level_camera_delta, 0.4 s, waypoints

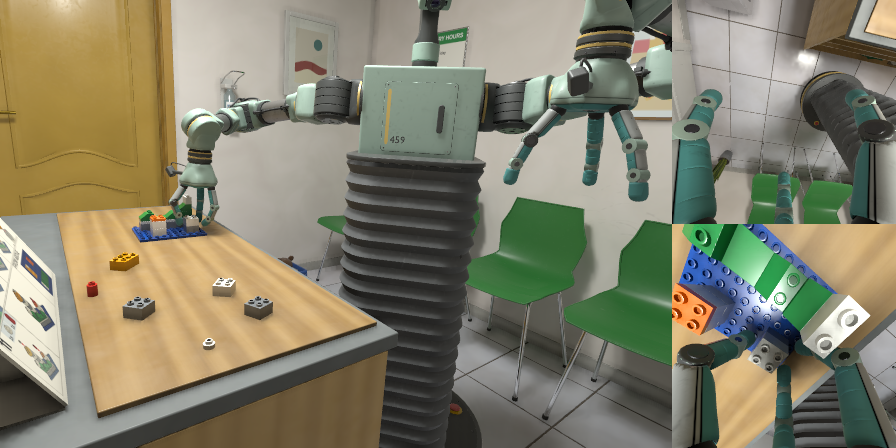R -354 253 1017, -7 100 -1, 75 6 66, 44, tips 0 -45 147, 20 12 147, -20 11 147. L 326 49 526, 0 100 0, -97 0 22, 142, tips 0 82 147, 71 -41 147, -71 -41 147. Base. Camera 298, 1 23 97, 100 -6 0

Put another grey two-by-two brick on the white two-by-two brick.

R513460422501491499501t500500500i500500500m501499500 L500500500500500500500 B500500500
